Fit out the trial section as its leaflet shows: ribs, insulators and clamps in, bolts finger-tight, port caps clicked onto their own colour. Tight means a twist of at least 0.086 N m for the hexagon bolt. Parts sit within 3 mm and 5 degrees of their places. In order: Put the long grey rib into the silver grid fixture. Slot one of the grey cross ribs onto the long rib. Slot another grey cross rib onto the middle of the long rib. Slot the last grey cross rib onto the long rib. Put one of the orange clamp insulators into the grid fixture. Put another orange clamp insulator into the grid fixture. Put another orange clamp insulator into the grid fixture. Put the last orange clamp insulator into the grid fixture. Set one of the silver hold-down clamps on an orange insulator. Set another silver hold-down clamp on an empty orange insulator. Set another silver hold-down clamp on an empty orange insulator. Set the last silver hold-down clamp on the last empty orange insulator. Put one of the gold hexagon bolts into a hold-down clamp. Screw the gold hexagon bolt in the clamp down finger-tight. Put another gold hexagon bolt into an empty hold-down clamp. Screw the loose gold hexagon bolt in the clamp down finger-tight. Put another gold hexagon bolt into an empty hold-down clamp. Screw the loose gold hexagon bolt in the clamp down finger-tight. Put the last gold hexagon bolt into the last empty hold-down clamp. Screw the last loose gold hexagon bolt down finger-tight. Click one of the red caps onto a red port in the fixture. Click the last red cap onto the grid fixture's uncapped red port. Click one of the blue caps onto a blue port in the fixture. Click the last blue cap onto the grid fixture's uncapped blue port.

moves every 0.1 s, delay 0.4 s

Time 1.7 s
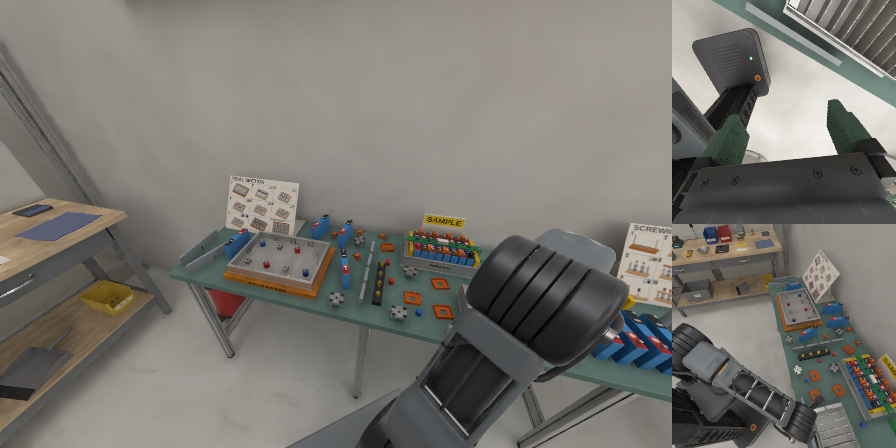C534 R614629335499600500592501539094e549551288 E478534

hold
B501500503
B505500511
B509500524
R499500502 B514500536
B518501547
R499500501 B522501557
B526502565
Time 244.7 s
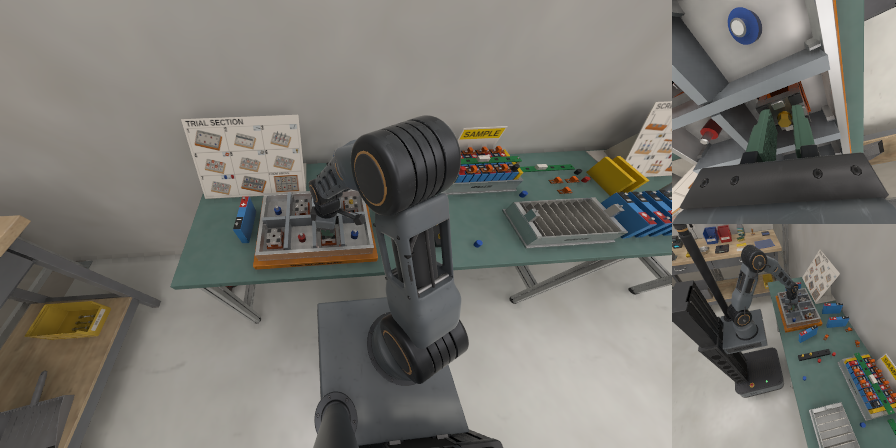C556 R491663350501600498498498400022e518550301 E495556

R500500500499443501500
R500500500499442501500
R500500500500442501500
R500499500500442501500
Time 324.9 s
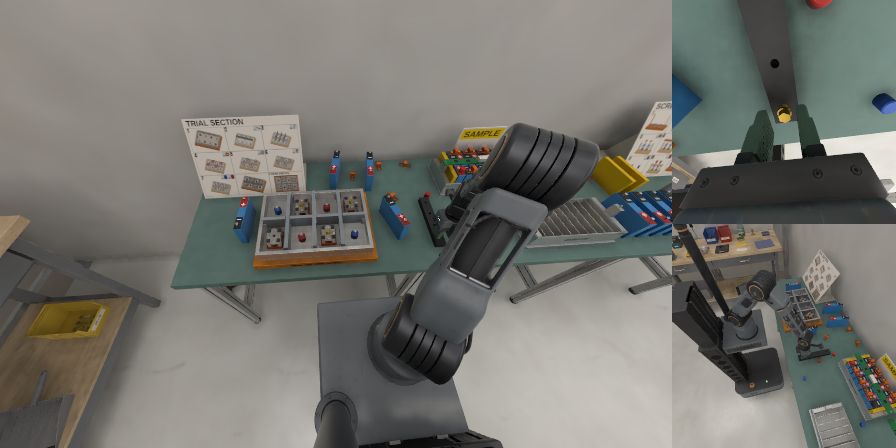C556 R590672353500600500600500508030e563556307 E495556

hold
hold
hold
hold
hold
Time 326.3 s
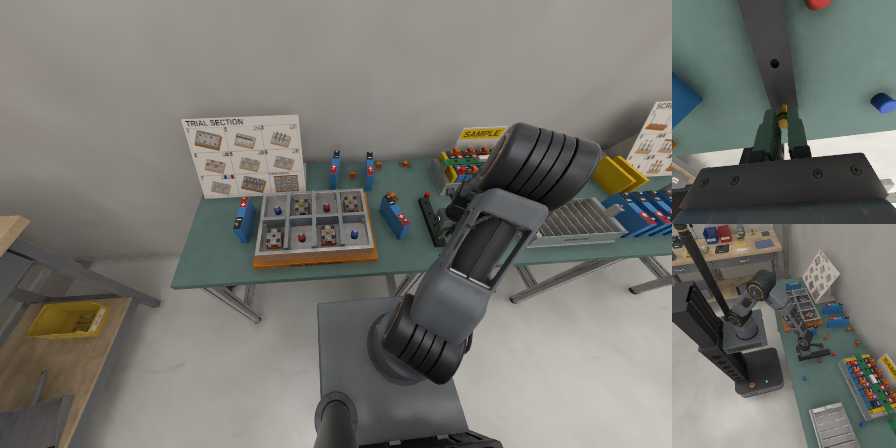C556 R590669353500600500600500508012e562555306 E495556

R449479498500474501500
R444490498499471501500
R443496498499470501500
R442499497500470501500
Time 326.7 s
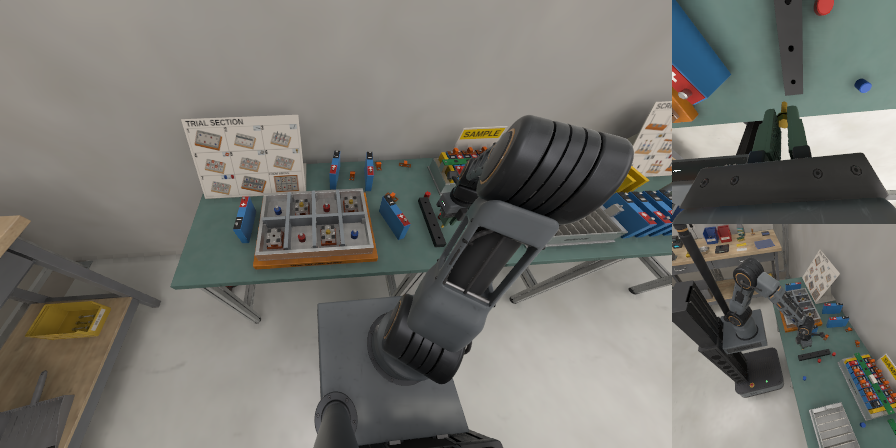C556 R584650353500600500598500519012e553546295 E495556

R442500497500470501500
R441501498500470500500
R441501499500470500500
R441501498500470501500
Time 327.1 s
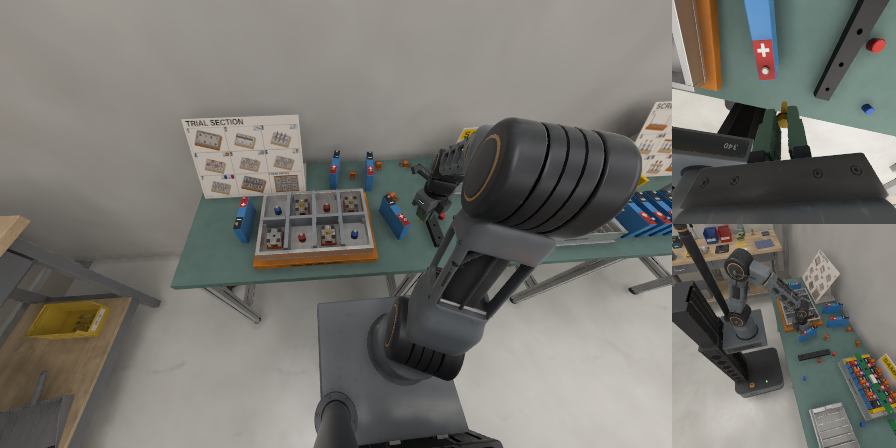C556 R562644352500600500583500556012e544542287 E495556

R442501498499469501500
R442501498499469501500
R441501498500470501500
R441501498500470501500
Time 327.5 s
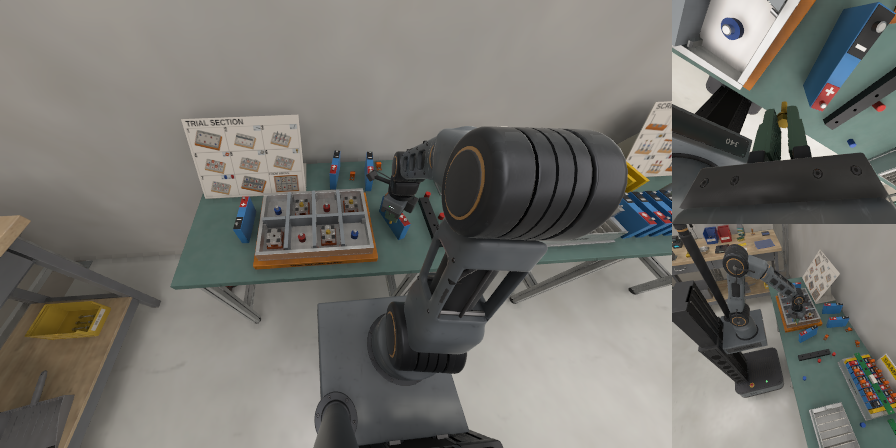C556 R537644350501600500552500585012e537541284 E495556

R442500498500470501500
R441501498499470501500
R441501497499470501500
R442501498500470500500
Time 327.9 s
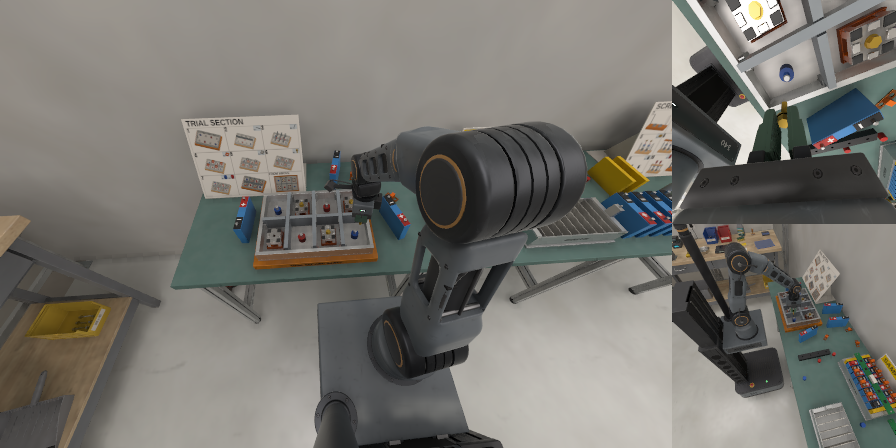C556 R513644349501600499511501599012e531541285 E495556

R442501498500470500500
R441502498500470501500
R442503498499470501500
R443507498500470501500
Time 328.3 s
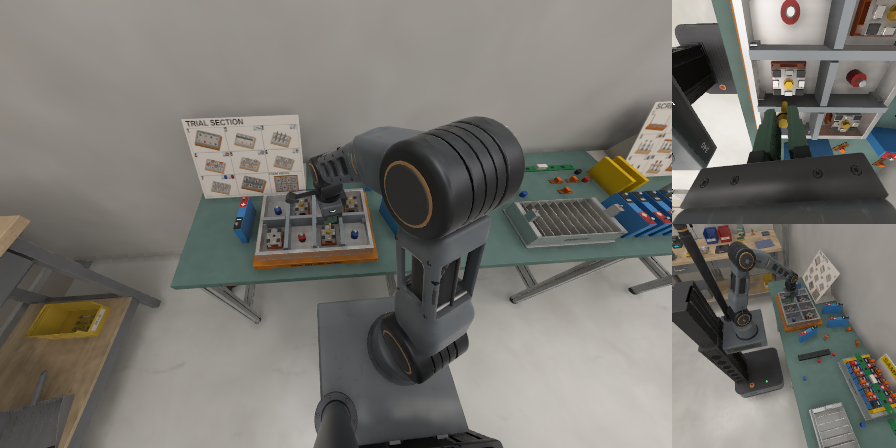C556 R489644348501600499468502595012e523543289 E495556

R445512498500472500500
R456518499500478500500
R469521499500484501500
R483520500500490501500
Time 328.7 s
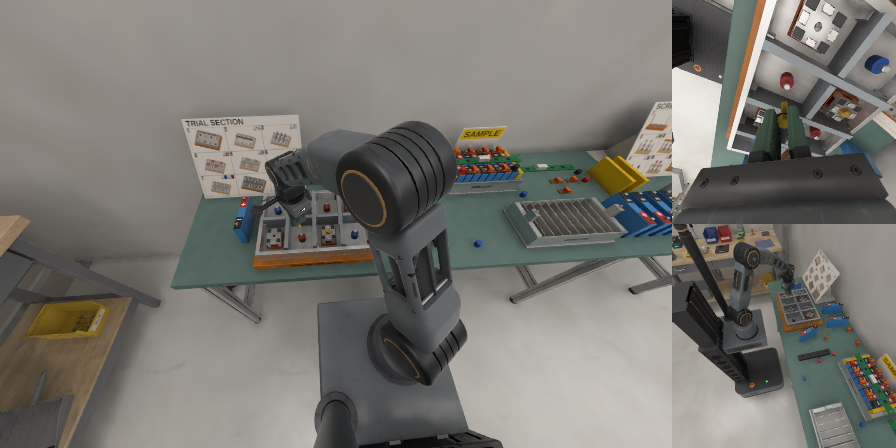C556 R465644347501600499431502572012e512548294 E495556

R492517500
R497511500
hold
hold
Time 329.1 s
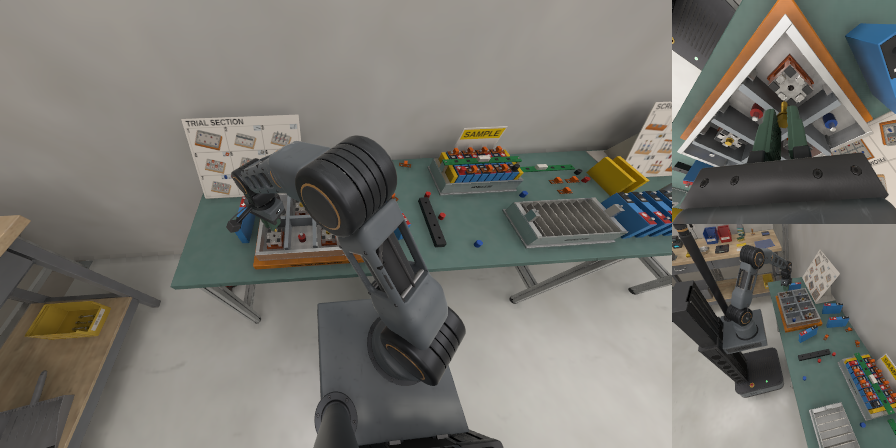C556 R447650346502600499411502546012e500556298 E495556

hold
hold
R501501501499499500500
R501502501
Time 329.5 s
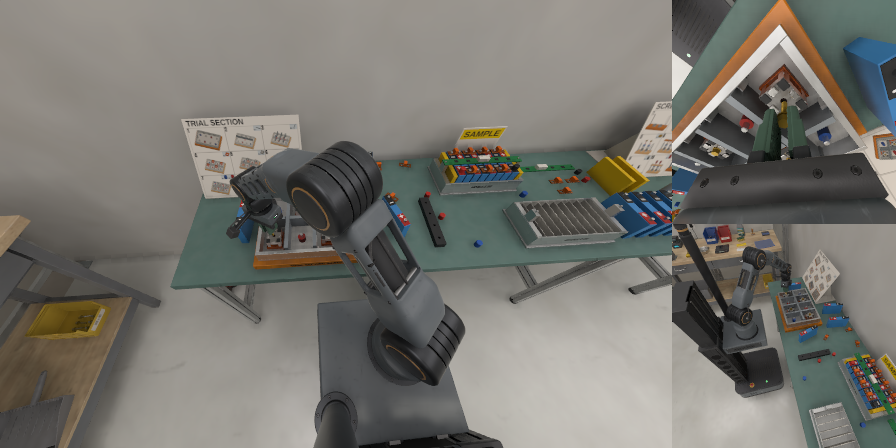C556 R445655346501600499410502543012e498558300 E495556

R500504501
R500505500
R500506500
R500506500
R500506500
